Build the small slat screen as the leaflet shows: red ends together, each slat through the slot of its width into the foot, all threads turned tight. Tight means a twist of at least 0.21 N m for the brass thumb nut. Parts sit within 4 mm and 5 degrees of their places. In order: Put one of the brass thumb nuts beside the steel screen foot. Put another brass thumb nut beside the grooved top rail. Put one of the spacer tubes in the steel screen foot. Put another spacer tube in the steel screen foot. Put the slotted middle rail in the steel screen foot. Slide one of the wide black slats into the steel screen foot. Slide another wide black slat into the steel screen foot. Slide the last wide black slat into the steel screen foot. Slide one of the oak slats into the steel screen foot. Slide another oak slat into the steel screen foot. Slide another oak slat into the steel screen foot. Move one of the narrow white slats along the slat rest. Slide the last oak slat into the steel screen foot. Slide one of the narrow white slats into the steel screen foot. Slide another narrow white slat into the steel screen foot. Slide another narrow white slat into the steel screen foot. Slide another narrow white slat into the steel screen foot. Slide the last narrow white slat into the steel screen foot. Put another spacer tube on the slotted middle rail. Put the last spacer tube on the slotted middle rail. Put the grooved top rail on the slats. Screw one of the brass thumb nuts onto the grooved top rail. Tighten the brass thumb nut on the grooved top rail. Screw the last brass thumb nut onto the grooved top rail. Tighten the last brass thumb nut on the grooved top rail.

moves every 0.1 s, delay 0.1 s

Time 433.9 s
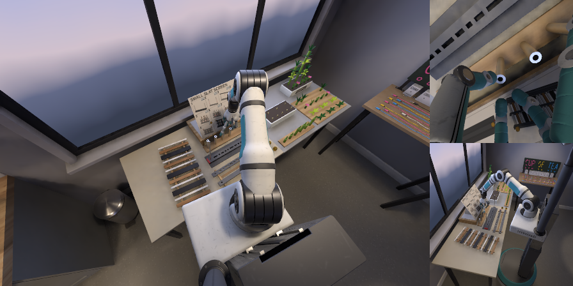C557 R526720433500600500443500582031t500476647i612464630m514519646r486519646l387463629e528585361

hold
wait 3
R501500499
hold
R501499499
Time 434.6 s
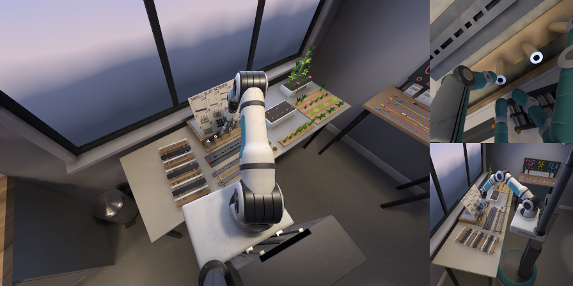C557 R526720433500600500444500583031t500476647i612464630m514519646r486519646l387463629e528585361

hold
hold
R500504499
R501510499
R501516499501499500500
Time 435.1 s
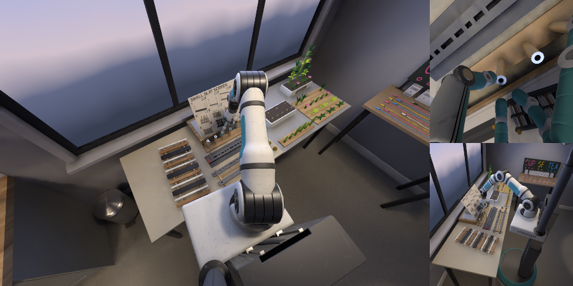C557 R527721433500600500444500583031t500476647i612464630m514519646r486519646l387463629e528586361

R501519499
R500516499
R500511499
R500505499
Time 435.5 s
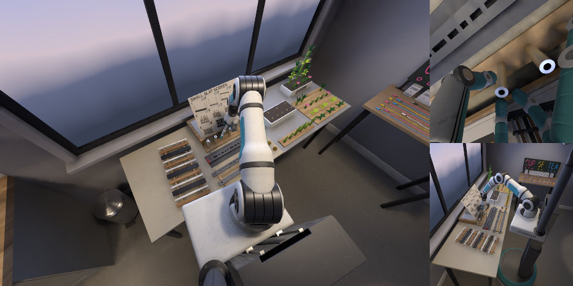C557 R527729433500600500443500582031t500476647i612464630m514519646r486519646l387463629e528591363

hold
hold
Rt500503499i501500499m499499500r501499500
Rt500506499m497496500r503496500
Rt500505500
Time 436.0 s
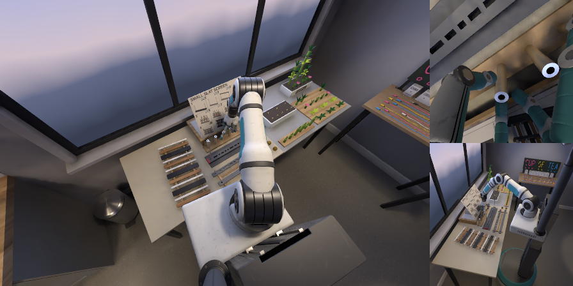C557 R527730433500600500443500582031t500476647i612464630m514519646r486519646l387463629e528593364

Rt500504500m497496500r503496500
Rt500504500m497496500r503496500
Rt500505500m497496500r503496500
Rt500505500m497496500r503496500
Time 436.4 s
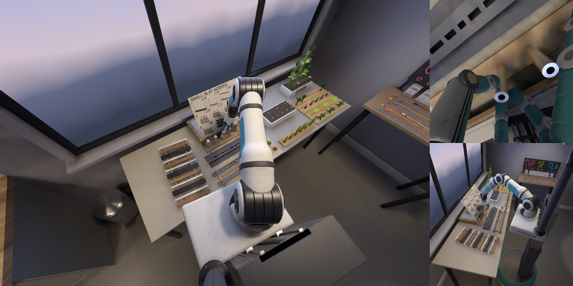C557 R527730433500600500443500582019t500483646i611464631m510514647r490514647l387463629e528593364

Rt500499500m500499500r503496500
Rt500505497m497495497r503496497l500500501
Rt500515491i499500501m491489492r508490492l504501504
Rt500520488i496501504m489487490r509488490l506502505
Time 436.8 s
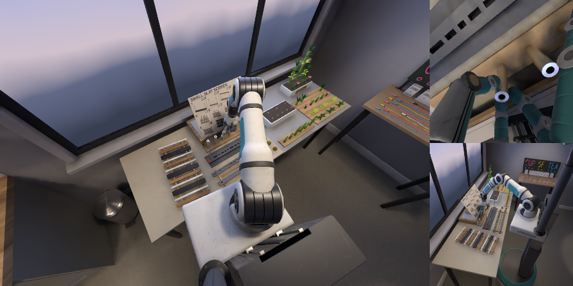C557 R527730433500600501443500582014t500484647i611464631m509512647r492511647l387463629e528593364

Rt500518489i493502506l508503507
R500498499i493502506m492486491l507502505
R500496499i494502505l504501503
R500492499m492485490
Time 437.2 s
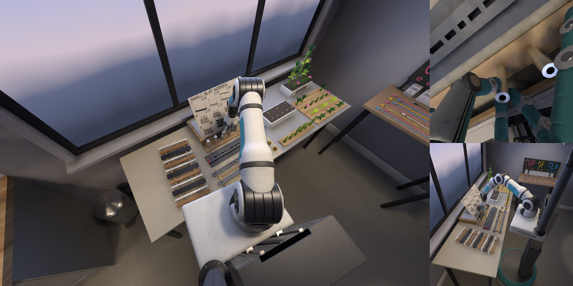C557 R527730433500600500443500582011t500486646i605466636m508512646r492511646l398467638e528593364

R500486499i497501502r508489492l499500500
R501479499
R501469499
R503461500500501500500l501500501
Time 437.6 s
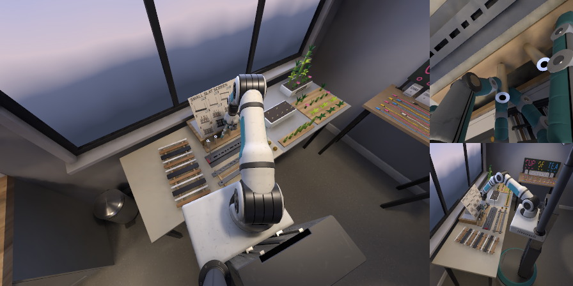C557 R527725433500600501443500582011t500486646i598468641m508512646r493511646l400468640e528588362

R512457502499503500500m492485490l503501502
R522456505499504500500
R529458507500505500500t500519488m491483489r509487491l501500500
R533459508500506500500t500522485m490481487r510485489
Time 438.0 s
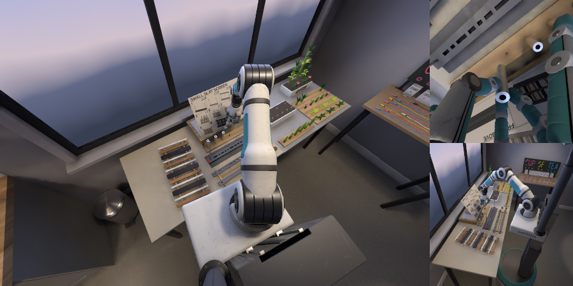C557 R532707435500600500446500584011t500486646i597468642m508512646r493511646l402468641e531577357

R533459508500506500500t500524483m489480485r511484487l501500501
R532459508500506500500r511484488l504501502
R532459508500506500500l503501502
R533459508500506500500r510484488l500500499
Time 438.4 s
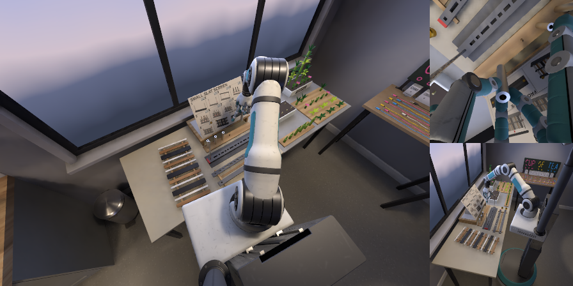C557 R546689439500600501454500589011t500487646i597468642m508512646r493510645l404468642e537570353

R533460507499506500500l501500500
R532461506499507500500
R530466502500507500500m489479485l504502502
R527473496500506500500
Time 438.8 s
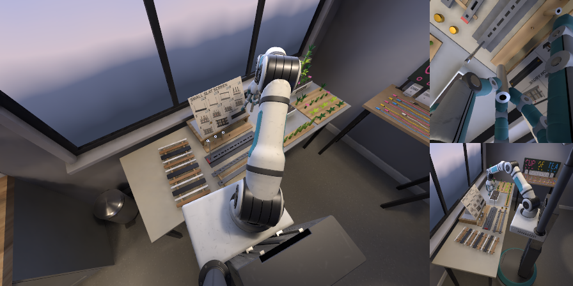C557 R561671442500600500463500593011t500487646i597468642m508512646r493510645l406469643e543568351

R523482487500506499500
R520490481500506499500l503501501
R515495480500505500500t500521486i502499498m491481487r509486490
R510498484500503500500t500517489m493484490r506490493
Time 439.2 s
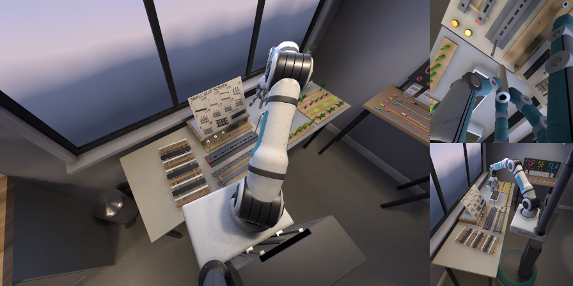C557 R572663438500600500472500596011t500487646i597468642m508512646r493510645l410471645e547563346

R504499491
hold
Rm493484490
hold
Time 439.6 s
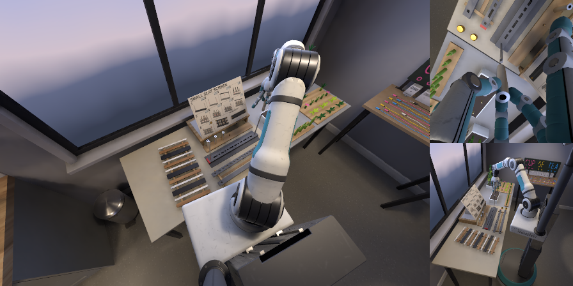C557 R574663434500600500475500597011t500486646i594469643m508512646r493510645l411471645e548561344

hold
hold
R499499498
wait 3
R499504498
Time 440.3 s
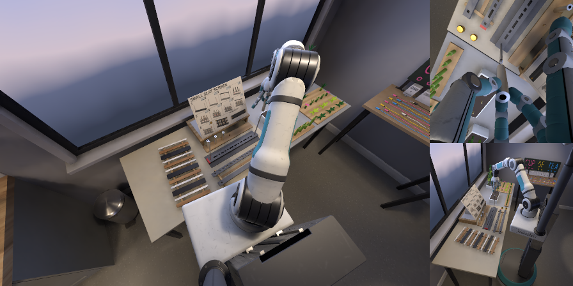C557 R574663434500600500475500597011t500486646i594469644m509512646r493510645l411471645e548560344

R499509498
R499512499
R500512499
R500510499m494483490r505490494
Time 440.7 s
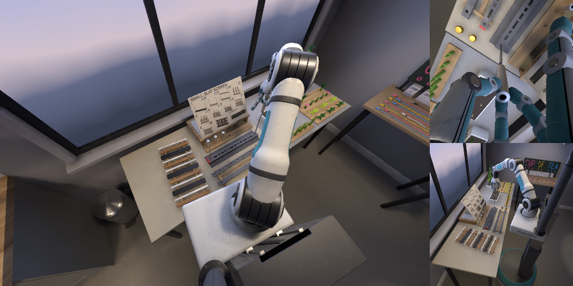C557 R574668434500600499475500597011t500486646i594469644m509512646r493510645l411471645e549562345

R500508498
R499506498
R499504499
hold
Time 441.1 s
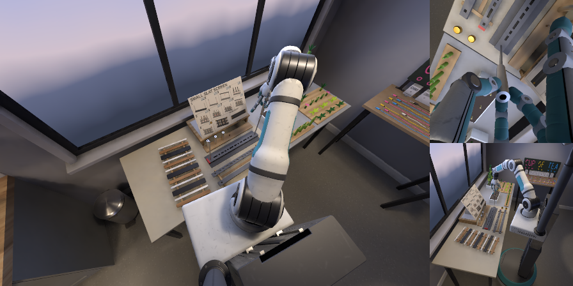C557 R574672434500600500475500597011t500486646i594469644m509511646r493510646l411471645e549563346

R500499499
hold
hold
R501505498500501501500t501514492m495486492r503492496
R502513499500501503500t501511494m496488493r501495498
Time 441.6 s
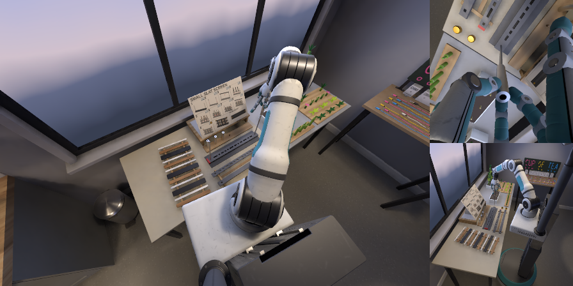C557 R574672434500600500475500597011t500486646i594469644m509511646r493510646l411471645e549564346

R503523499500500506500t501509495m497489494r500496499
R503530499501500510500t501509495m497490495r499498499
R503534499501500514500t501508496m497491496r499498500
R503535499501500516500t501507496m497492496r499499500
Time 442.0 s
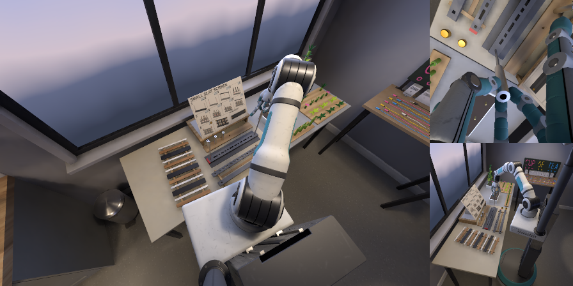C557 R575684434488599500476497597013t500486646i594469644m509512647r491511646l411471645e553570350

R502536498502500518500t501506497i506499496l499499500
R502535498502500518500t501506497r501499499l498499499
R503535498502500518500t501505497i506498496m496492495r501500499
R502536499502500518500t501505497i506498496l498499499
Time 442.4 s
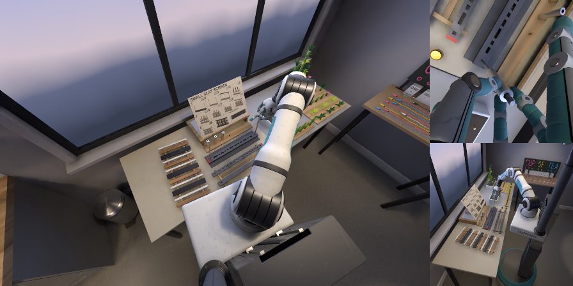C557 R575700434462592501477490597014t500486646i596469643m510513648r490511647l410471645e562585354

R501537499502501516500t501506497m495491494r502500499
R501537498502501514500t501506498l499500500
R501538498501500510500t501506497i502499499l501501500
R500538499501500505500t501506497r502499500l502501501
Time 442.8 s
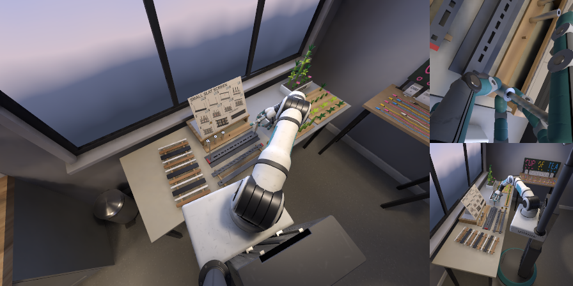C557 R576717434442581503481483597014t500487646i600468640m510514648r491512646l408470644e571608356

R500533499
R500525499t501505497i499500500
R500516499t501505497i498501501
R499511498t501505498i497501502l501500500
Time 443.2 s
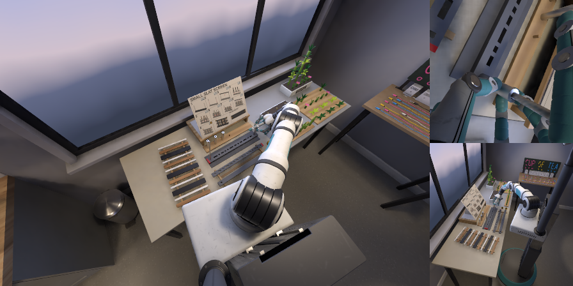C557 R576729434439580503481482597014t500487645i600467640m510514648r492512647l410471645e572626356

Rt501504498i495502503
Rt501504498
R499501498
hold
Rt501503499i499500501m496492496
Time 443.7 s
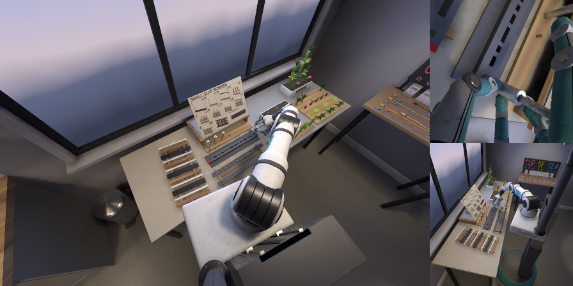C557 R576731435439579503481482597014t500487645i594469643m510514647r492512647l411471645e571630356

Rt500501500i499500500m498497499r500499500
Rt500499500i501500500m500501500r500501500
Ri501500499r499501500
Rt500499500m501500500r499501500
Rt500499500r499501500
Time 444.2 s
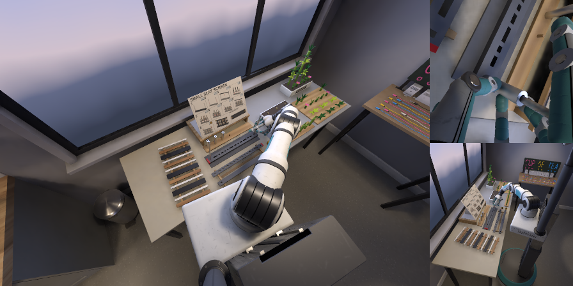C557 R576732434439580503481482597016t500486645i595469643m511516648r492512647l411471645e571630355

Rt500496500i502499499m502502499r498503500l498500499
Rt500492500i507498496m504505499r495506500l491497496
Rt500493501i512496492m503504499l487496493
Rt500495501i511496492m502502499l485495490
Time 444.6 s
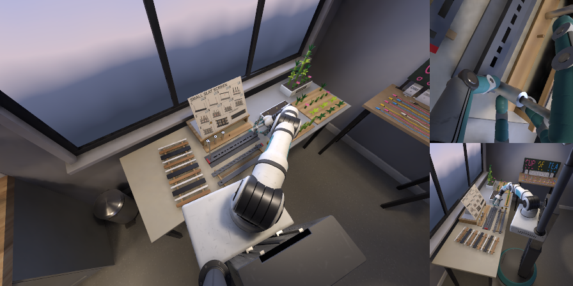C557 R576732434440580503481482597020t500483645i596469642m512517648r490514647l410471644e571629355

R500498499i509497493l488496491
R500494499i507498494m500499500l490497492
R499489499i505498495l494498495
R499479499l496498496
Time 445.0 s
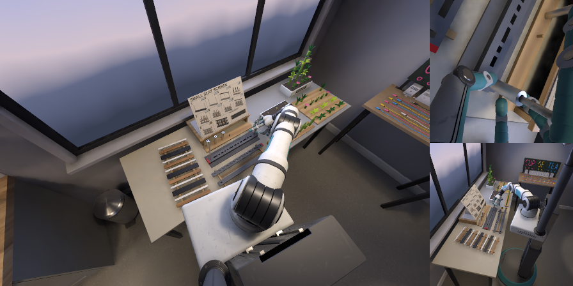C557 R576731434440580503481482597031t500477646i609465632m514520646r487519647l392465633e571629355

R499472498500500499500i503499497l497499498
R499467498500500496500
R498465498499500493500
R497464499499500489500i504499496
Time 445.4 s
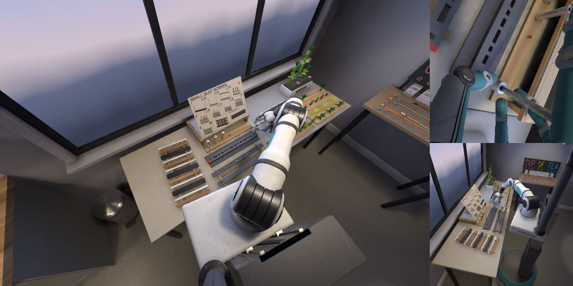C557 R576720434442581504481482597031t500477646i610464632m514519647r487519647l387463629e571614356

R497464499499499486500i503499497
R497464499499499483500
R496464499499500482500
R496464499499500482500
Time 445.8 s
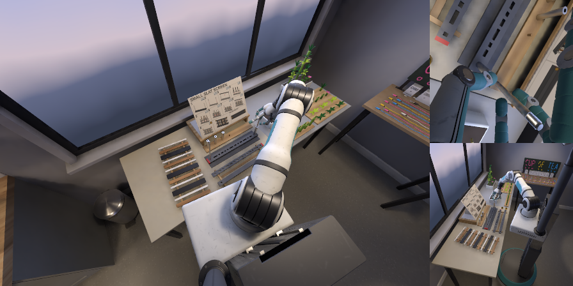C557 R575705434460591502478488597031t500477646i611464631m514519647r487519647l387463629e565591355

R496464499498500482500
R496464499498500482500
R494466498499500483500
R484472496499498487500
